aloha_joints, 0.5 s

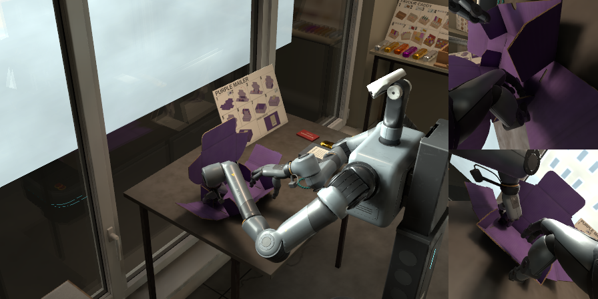R joints 46 21 -74 121 -5 -99 80, 452 100 89, 30 3 -95, 94 13 31, 77, tips 17 0 124, 28 93 125, 6 94 124, -17 93 121. L joints 27 42 -21 101 63 -74 -77, 628 214 20, 53 14 -84, 10 97 23, 0, tips 18 -33 107, 24 -50 107, 6 -45 63, -14 -43 56. Torso joints 577. Camera -403 1477 1263, 51 -68 -53, -80 -60 0
[0.475, 0.729, -0.367, 1.764, 1.101, -1.286, -1.337, 0.00, 0.018, -0.033, 0.107, 0.024, -0.050, 0.107, 0.006, -0.045, 0.063, -0.014, -0.043, 0.056, 0.806, 0.358, -1.292, 2.111, -0.088, -1.736, 1.405, 0.80, 0.017, 0.000, 0.124, 0.028, 0.093, 0.125, 0.006, 0.094, 0.124, -0.017, 0.093, 0.121, 0.577]

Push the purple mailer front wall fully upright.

[0.475, 0.723, -0.379, 1.743, 1.101, -1.283, -1.349, 0.00, 0.020, -0.050, 0.100, 0.023, -0.036, 0.097, 0.006, -0.045, 0.063, -0.013, -0.043, 0.056, 0.789, 0.362, -1.315, 2.078, -0.113, -1.697, 1.425, 0.68, 0.017, 0.008, 0.124, 0.027, 0.085, 0.125, 0.006, 0.086, 0.124, -0.016, 0.086, 0.121, 0.577]
